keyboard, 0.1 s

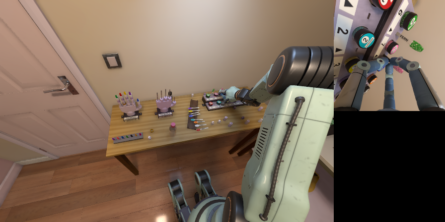R 386 535 602, -18 59 79, -13 -81 58, 3, tips 0 -11 146, 8 5 146, -8 4 147. Base. Camera 1301, 0 77 63, 100 0 0

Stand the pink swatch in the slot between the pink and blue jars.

> z10
